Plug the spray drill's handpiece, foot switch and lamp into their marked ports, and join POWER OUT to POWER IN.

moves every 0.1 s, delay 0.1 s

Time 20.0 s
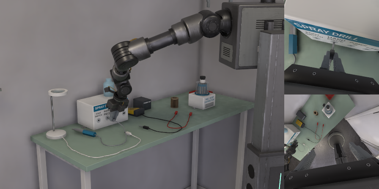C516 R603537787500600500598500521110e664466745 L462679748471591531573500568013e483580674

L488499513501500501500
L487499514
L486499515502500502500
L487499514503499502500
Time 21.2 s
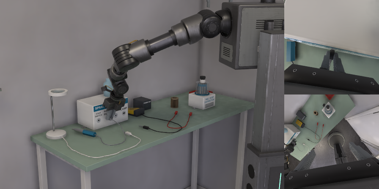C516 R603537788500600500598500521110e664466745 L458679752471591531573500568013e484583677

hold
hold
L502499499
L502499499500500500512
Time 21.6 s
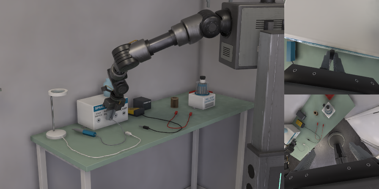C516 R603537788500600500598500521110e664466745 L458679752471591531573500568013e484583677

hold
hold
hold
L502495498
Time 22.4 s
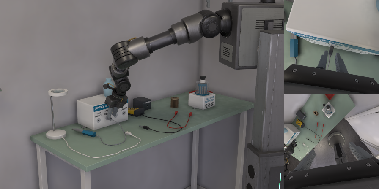C516 R603537787500600500598500521110e664466745 L465674749471591530572500569025e483578674

L550502493501496500500
L553509494500496500503
L554512494500495499500
L553512495500495499500e510525506
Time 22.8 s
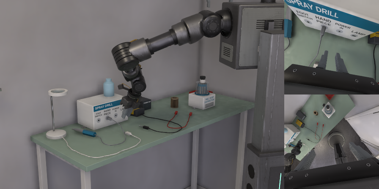C516 R603537787500600500598500521110e664466745 L485676747469590529568500574028e485584673

L553512495500495500500e511527507
L547510496500496500500
L539508496500497500500
L528506497500498500500
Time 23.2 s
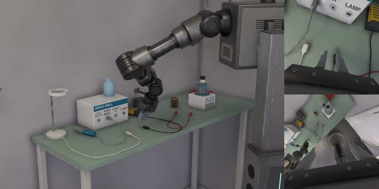C516 R603537787500600500598500521110e664466745 L504680745467590527563500577028e490594676

L518504498
L509503499500499500500
hold
hold
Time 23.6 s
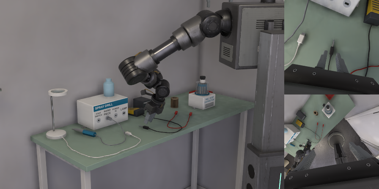C516 R603537787500600500598500521110e664466745 L509682745467590527562499578028e492598676

L500499500
hold
hold
hold
L497508502
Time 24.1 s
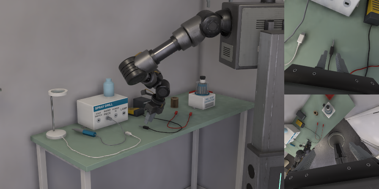C516 R603537787500600500598500521110e664466745 L509682745467590527562499578028e492598676

L495516504
L494521505499499500500
L495519506
L497513504
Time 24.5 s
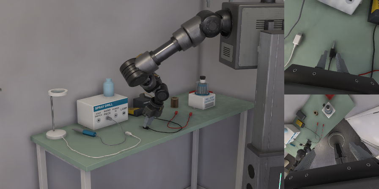C516 R603537787500600500598500521110e664466745 L507689747467591526562500579028e494601677

hold
hold
L500499500500500500472
L500500500
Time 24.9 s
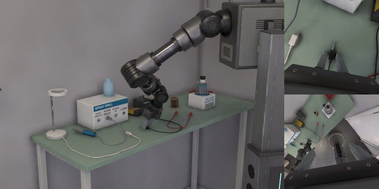C516 R603537787500600500598500521110e664466745 L507690747467591526562500579028e494601677

hold
hold
hold
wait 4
L502490499
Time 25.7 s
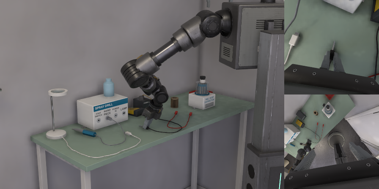C516 R603537787500600500598500521110e664466745 L506690747467591526562500579013e494601677

L502478498
L496463495500501500500
L488458492500502500500
L470469487500503500500
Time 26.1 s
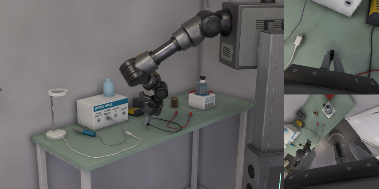C516 R603537788500600500598500521110e664466745 L506680746467591527562500578013e490595676

L454487484499504500500
L443498482500505500500
L442499483501505500500
L441499483501505500500
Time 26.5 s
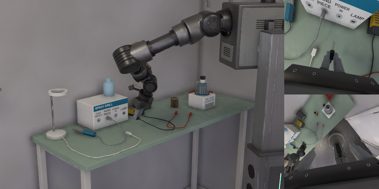C516 R603537787500600500598500521110e664466745 L488675739469591528566500575013e483577668

L444499485500505500500
L447504489500505501500
L453508494500504501500
L465511499
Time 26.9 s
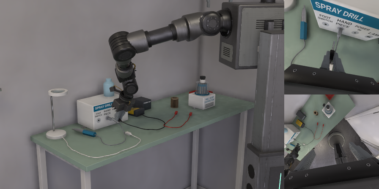C516 R603537787500600500598500521110e664466745 L466676734470591530571500570013e481569666

L476510503500501500500
L488507503
L493503502
L498501501
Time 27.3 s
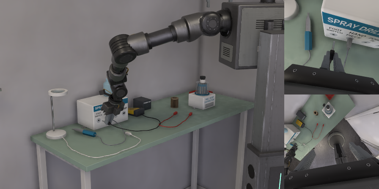C516 R603537787500600500598500521110e664466745 L457679735471591531573500569013e482573667

hold
hold
hold
hold
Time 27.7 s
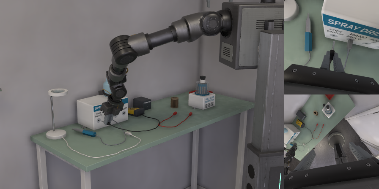C516 R603537787500600500598500521110e664466745 L457679735471591530572500569013e482573667

hold
L496499502501501500500
L491499503
L490499505
L492499506
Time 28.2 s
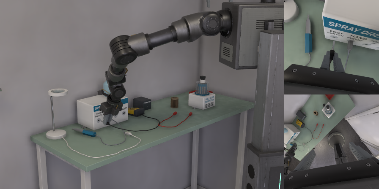C516 R603537787500600500598500521110e664466745 L455679735471590531573499568013e482574667

L492499507e500503506
L492499508e500504507
L491499511500500501500e501507507
L489499512e502509508
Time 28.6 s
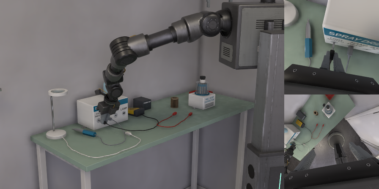C516 R603537787500600500598500521110e664466745 L451679738471591531573499568013e482576670

L488499513501500501500
L487499514502500501500
L486499515503499502500
L485499516503499503500
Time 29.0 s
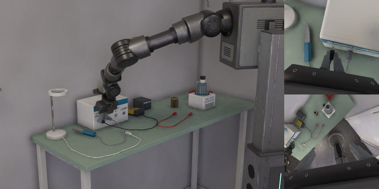C516 R604537786500600500598500522110e664466745 L449679741472591531573500568013e483579672

L487499515
R498501503
L492499509
L496499505502500502500
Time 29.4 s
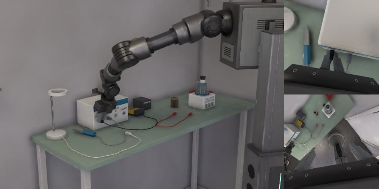C516 R604537786500600500598500522110e664466745 L448679742471591531573500568013e483580673

L499499502501500501500
R497501503 L502499498501500500500
hold
L503499499
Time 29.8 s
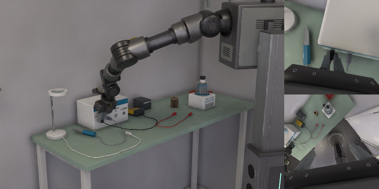C516 R602537788500600500598500521110e664466745 L448679742471590531573500569013e483578672

hold
L502499498
hold
hold
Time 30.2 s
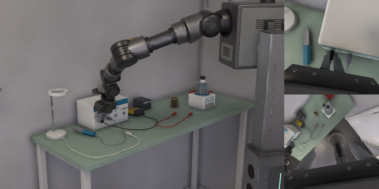C516 R603537788500600500598500521110e664466745 L448679742471590532573500568013e483578672

L501499500
hold
hold
hold
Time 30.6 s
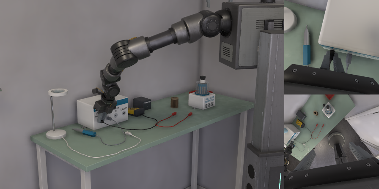C516 R603537787500600500598500521110e664466745 L448679742471590532573500568013e483579672

L500500500
hold
hold
hold
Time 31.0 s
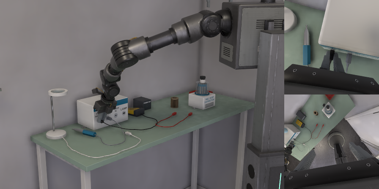C516 R603537787500600500598500521110e664466745 L448679742471590532573500568013e483579672

L500500500500500500512
hold
hold
hold
L502497499
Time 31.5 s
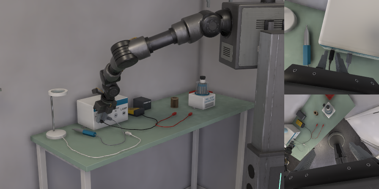C516 R603537787500600500598500521110e664466745 L448679742471590532573500568025e483579672

L506490495
L513482490
L526480484
R501500499 L539484480499499500500
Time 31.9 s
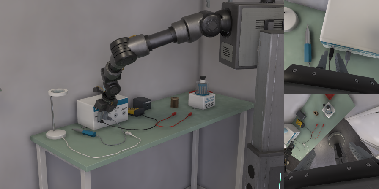C516 R603537788500600500598500521110e664466745 L451675740471590532573500568025e481571669

L548491477
L552497476499499499503
L552504477
L550509478500500499506
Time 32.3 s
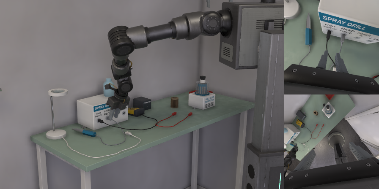C516 R603537787500600500598500521110e664466745 L470672731471591530572500569027e480562666

L542514481500500500500
L532515486
L520512491
L512507495
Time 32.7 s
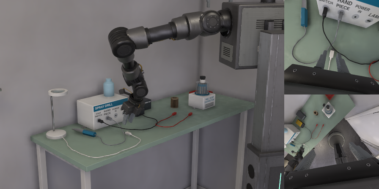C516 R603537787500600500598500521110e664466745 L485677724471591530572500570031e481567664

L505503498
hold
hold
hold
L500501500
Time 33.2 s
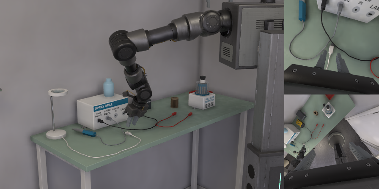C516 R603537787500600500598500521110e664466745 L487678723471591530572500569031e481568663

L500509500
L500517501500500500496
L499525501
L497527502
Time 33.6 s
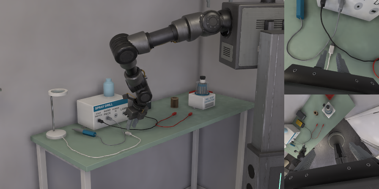C516 R603537787500600500598500521110e664466745 L487684724471591530572500569027e483574662

L494521506
L492511509
L493504508
L498501503500499500500
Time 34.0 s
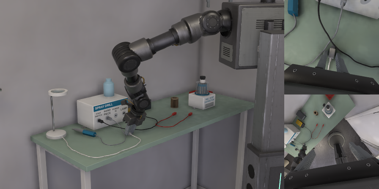C516 R603537787500600500598500521110e664466745 L484690726471591530572500569027e485580663

hold
L500499500500500500473
L500500500
hold
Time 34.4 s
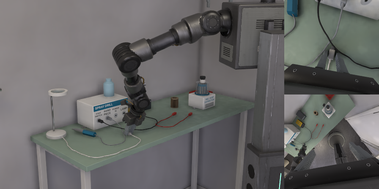C516 R603537787500600500598500521110e664466745 L484690726471591530572500570025e485581663

hold
L500500500
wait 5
L500501500
hold
hold
L506496494
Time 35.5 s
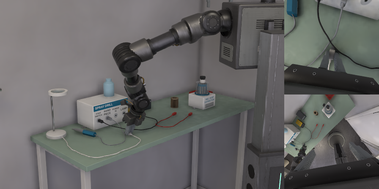C516 R603537787500600500598500521110e664466745 L484690726471591530572500570017e485581663

L510489489
L509472491
L506460500
L503462521
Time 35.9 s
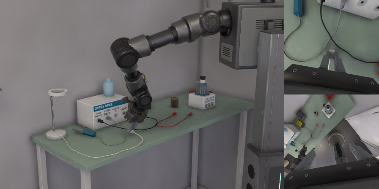C516 R603537787500600500598500521110e664466745 L487681724471591530572500570017e482571663

L501475540
L500489553500500500500
L499497557
L499501557e511541530
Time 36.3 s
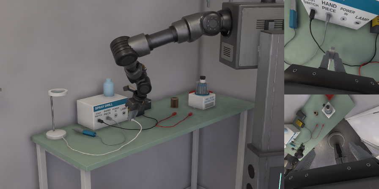C516 R603537787500600500598500521110e664466745 L487674742471591530572500570017e484579669

L499501555
L499505550500501501500
L498508543
L497510531
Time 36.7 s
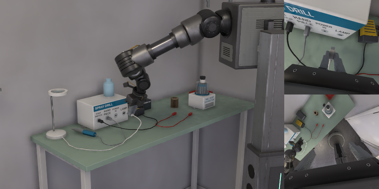C516 R603537787500600500598500521110e664466745 L486676762471591530573501569017e489593682

L496509520501500500500
L497506510
L499503505
hold
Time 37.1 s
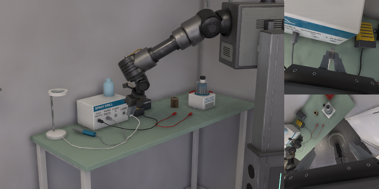C516 R603537787500600500598500521110e664466745 L485679768471590531572500569017e491596687

hold
L500500500
hold
hold
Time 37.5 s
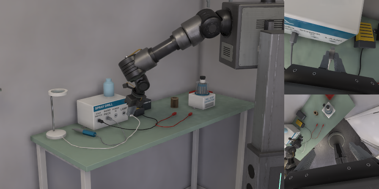C516 R603537787500600500598500521110e664466745 L485679768471590531573500569017e491596687

hold
L496499501
L491498502
L490498504
L492499505
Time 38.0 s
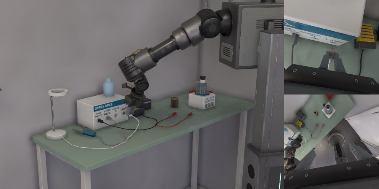C516 R603537787500600500598500521110e664466745 L483679769471590531572500569017e491596687

L494500506
L495500506
L494499508501500501500
L491499510
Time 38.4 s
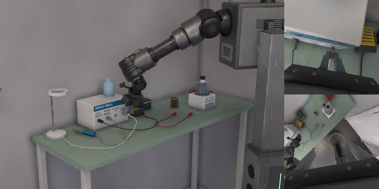C516 R603537787500600500598500521110e664466745 L481679771471591531573500569017e491596689

L489499511502500502500
L488499512
L489499511
L489499511503499503500
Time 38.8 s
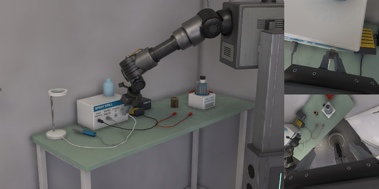C516 R604537786500600500598500522110e664466745 L480679772471591531573500568017e492597691

L491499508503499502500
L495499504
L499499501501500501500
L501499498
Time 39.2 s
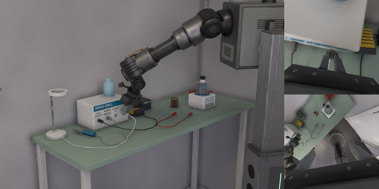C516 R603537787500600500598500521110e664466745 L480679772471590531573500568017e491597690

L502499498500500500500
hold
hold
hold
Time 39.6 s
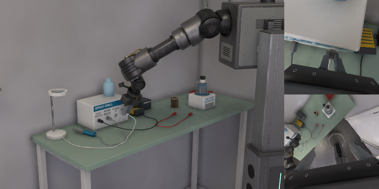C516 R603537788500600500598500521110e664466745 L480679772471590531573500568017e491596690

hold
L501499499
hold
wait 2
L500499499500500500512
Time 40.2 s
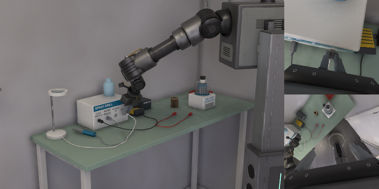C516 R603537788500600500598500521110e664466745 L480679772471590531573500568017e491596689

hold
hold
hold
L503497499
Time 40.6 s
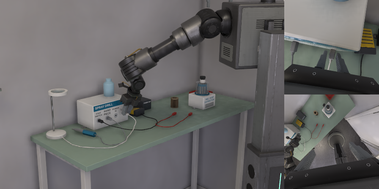C516 R603537787500600500598500521110e664466745 L480679771471590531573500568029e491596689

L508488496
L519482497500503500500
L535485506500510500503
L549494516500515500505
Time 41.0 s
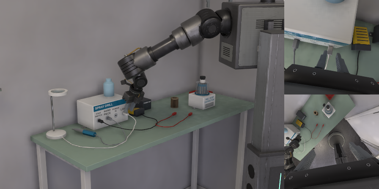C516 R603537787500600500598500521110e664466745 L487674771473590533577500564029e490595688

L557502524500519500500
L558507527500520500507
L558508527500520500500
L558508527500519500503
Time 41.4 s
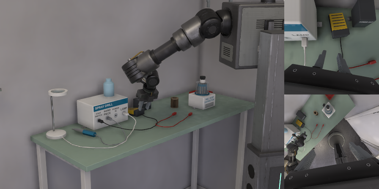C516 R603537788500600500598500521110e664466745 L509676782482590539591500542036e496603696

L558508526500519500500e519516528
L558508526500520500500
L557508526500520500500
L555508525500519500504
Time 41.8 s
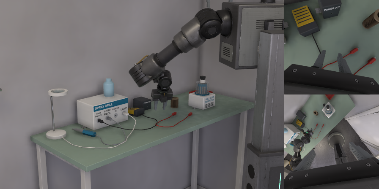C516 R603537787500600500598500521110e664466745 L532679792493590542599500516039e504609707

L549507522500516499500
L539505517500513499500
L525503511500509500500
L514502506500505500500
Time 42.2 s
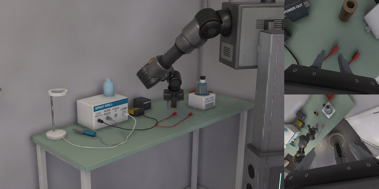C516 R603537788500600500598500521110e664466745 L548681800501591543600500497043e512613716

L505501502500502500500
hold
hold
L500508503
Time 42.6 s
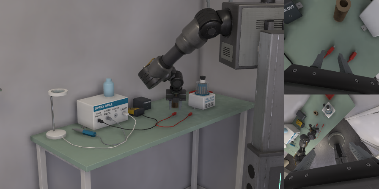C516 R603537787500600500598500521110e664466745 L549681800502591542600500495043e513613717

L500516506
L501521508500501500500
L501520508
L501513505500501500500
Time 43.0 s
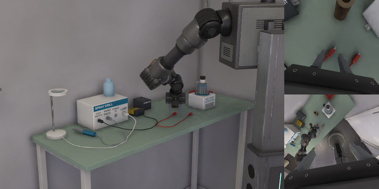C516 R603537787500600500598500521110e664466745 L550689803502591542600500495043e516615718

hold
hold
L500499500500500500460
L500500500500500500460
L500500500500500500460
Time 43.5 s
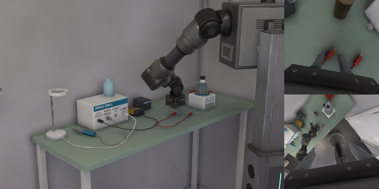C516 R603537787500600500598500521110e664466745 L550690803503591542600500494038e516615719

L500501500500500500463
hold
hold
hold
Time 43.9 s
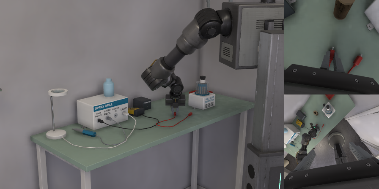C516 R603537787500600500598500521110e664466745 L550690803503591542600500494013e516615718

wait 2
L500490498
L499478497500499500500e492492501
L495464493500497500500e486488500
L488458488500494500500
